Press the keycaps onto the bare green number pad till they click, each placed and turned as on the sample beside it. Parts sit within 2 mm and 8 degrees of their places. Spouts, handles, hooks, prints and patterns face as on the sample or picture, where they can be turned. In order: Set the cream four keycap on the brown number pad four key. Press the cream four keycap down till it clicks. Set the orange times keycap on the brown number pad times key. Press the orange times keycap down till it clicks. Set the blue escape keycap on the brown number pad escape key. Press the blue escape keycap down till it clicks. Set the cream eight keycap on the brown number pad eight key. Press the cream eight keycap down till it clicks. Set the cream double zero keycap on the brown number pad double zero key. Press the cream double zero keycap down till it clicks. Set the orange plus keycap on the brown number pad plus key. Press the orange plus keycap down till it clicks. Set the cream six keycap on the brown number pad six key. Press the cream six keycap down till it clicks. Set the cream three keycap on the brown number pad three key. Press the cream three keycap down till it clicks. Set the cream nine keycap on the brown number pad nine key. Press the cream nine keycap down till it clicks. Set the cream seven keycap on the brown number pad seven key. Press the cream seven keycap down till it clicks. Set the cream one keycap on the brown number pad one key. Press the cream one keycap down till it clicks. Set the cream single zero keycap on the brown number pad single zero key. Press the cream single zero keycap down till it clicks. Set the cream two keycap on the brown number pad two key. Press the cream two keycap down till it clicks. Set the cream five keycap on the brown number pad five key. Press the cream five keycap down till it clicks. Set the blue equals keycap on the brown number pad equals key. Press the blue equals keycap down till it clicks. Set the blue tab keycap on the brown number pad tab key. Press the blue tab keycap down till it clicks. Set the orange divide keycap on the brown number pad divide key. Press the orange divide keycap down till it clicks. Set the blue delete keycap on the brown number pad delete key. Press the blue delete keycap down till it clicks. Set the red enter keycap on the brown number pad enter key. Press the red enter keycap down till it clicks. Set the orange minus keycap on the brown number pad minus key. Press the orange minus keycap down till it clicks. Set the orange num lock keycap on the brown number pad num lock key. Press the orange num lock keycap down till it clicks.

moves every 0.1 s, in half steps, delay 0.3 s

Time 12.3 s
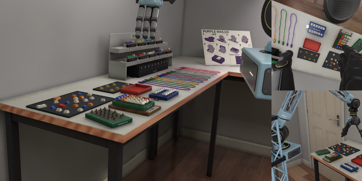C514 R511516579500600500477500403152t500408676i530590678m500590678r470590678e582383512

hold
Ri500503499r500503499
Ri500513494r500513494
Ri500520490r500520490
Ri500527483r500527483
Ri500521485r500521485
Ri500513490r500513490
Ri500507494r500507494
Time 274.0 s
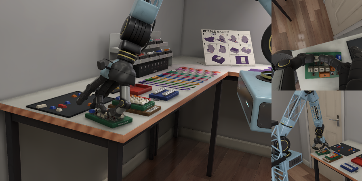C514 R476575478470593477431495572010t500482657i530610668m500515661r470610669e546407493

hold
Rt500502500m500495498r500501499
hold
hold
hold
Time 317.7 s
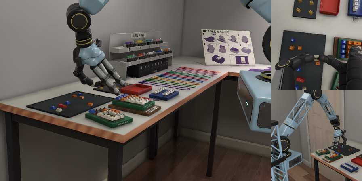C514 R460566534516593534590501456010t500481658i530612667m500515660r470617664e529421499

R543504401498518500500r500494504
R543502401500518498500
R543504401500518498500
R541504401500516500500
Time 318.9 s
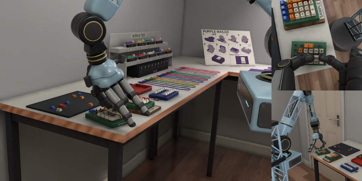C514 R482574482526593527572500431010t500481658i530613666m500515660r470610668e527414476

hold
hold
hold
hold
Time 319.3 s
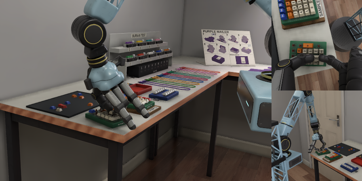C514 R482575482526593527572500431010t500481658i530613666m500515660r470610668e527415476

R498504504498502498500
R498510506494504494500
R500512504
R500510502
R500504498
R500504500
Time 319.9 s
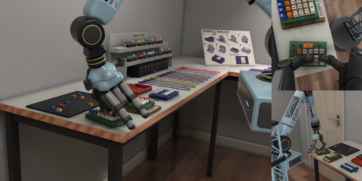C514 R482576483528593525571498430010t500481658i530613666m500515660r470610668e526416478

hold
hold
hold
hold
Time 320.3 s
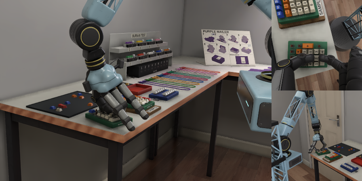C514 R482577483529593524571496430010t500481658i530613666m500515660r470610668e525417479

hold
R502502502
R504502504
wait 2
Rm500497499
hold
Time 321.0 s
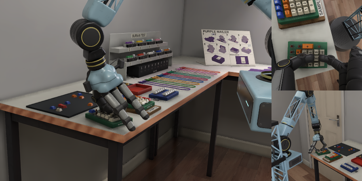C514 R482577483528593524571497430009t500482657i530613666m500514660r470610668e525417479

hold
R500498500
R500492500
R500488500
R498488498
R498490496t500501500m500498499
R496494496t500501500r500501500
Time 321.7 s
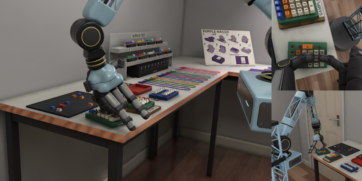C514 R482577483528593524571497430007t500482657i530613666m500513660r470610668e525416479

Rt500502501i500511490m500498501r500515489
Rt500504501m500497502
Rt500505501m500497501
Rt500498500i500503497m500506500
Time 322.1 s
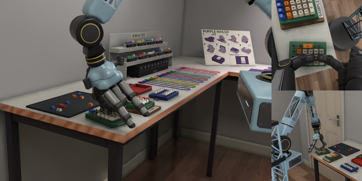C514 R482575482528593524571497430004t500483657i530613666m500510659r470610668e527415478

R500498500t500494500i500503497m500509500
Ri500503497
hold
hold
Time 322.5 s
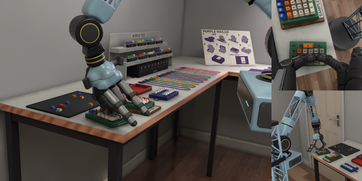C514 R481575482529593524571497430000t500487658i530618663m500509660r470624658e526415478

hold
Ri500506495
hold
hold
Ri500505496
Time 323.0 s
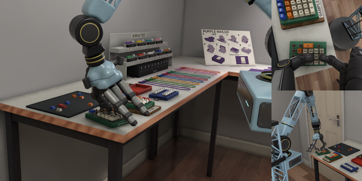C514 R481574482529593524571497430013t500481658i530616664m500517660r470624657e527415478

Ri500505496
Ri500505496
Ri500504496
Rt500503500m500497500
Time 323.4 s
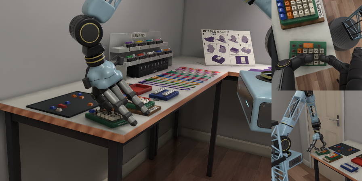C514 R481574482529593524571497430013t500480658i530620661m500517660r470624657e527415478

R504502500504500504500t500505500i500502498m500495500
R506504500506500506500t500505500m500495500
Rt500504500m500495500
R502504500t500504500m500495500
R500510502t500504500m500495500
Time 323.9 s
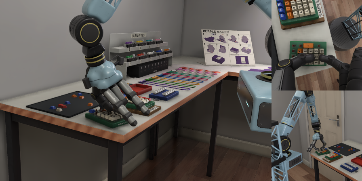C514 R482575483528593525571498429009t500482658i530621660m500515660r470624657e527415478

R500514500t500504500
R500514500t500501500m500499500
R500512500t500501499i500502498m500496498r500499501
R502514500t500502499i500499500m500494497r500497503
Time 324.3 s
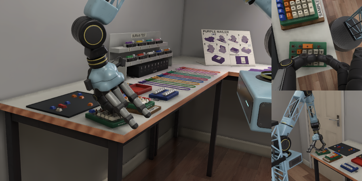C514 R482576482526593527571500430000t500487658i530621660m500509661r470624657e526415476

R502518500t500503498i500496503m500492496r500493506
R502516500t500503499i500494505m500492497r500491507
Ri500495504r500492506
Ri500496503r500492506
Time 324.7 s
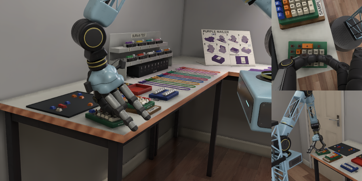C514 R482577482526593527571500429000t500489656i530620661m500508659r470623658e525416476

Ri500496502r500492505
R500506500i500498501m500494498
R498486500500502498500t500499501i500505497m500499500r500502498
R494468502500510498500t500493502i500512491m500508501r500513491
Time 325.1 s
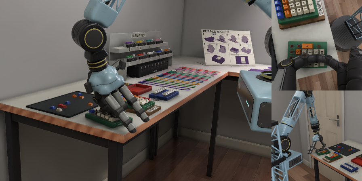C514 R482578482526593527571501429000t500489655i530611668m500507658r470612667e525416476

R486464507500524500500t500490502i500512490m500512501r500515489
R479476510500534500500i500511491r500511491
R475490512500538500500
R475498512500540500500r500505496
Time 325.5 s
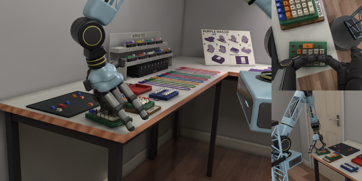C514 R481574483527593525568500426002t500485657i530616664m500511659r470617664e527414477

R475502512500540500500t500499500
R475502512500540500500r500503497
R475502512500538500500
R475502512500538500500
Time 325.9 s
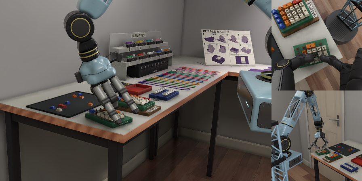C514 R477572484532593518548500412017t500479658i530625657m500519660r470622660e526416479

R475502512500540500500
R475502512500540500500
R475502512500540500500
R475502512500538500500
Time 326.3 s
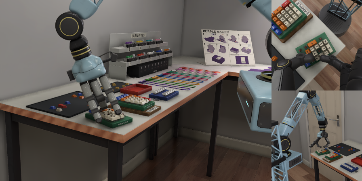C514 R471572487537593507518500402017t500478658i530625657m500519660r470625657e521421484

R475502512500538500500
R475502512500538500500
R475502512500540500500
R475502512500540500500
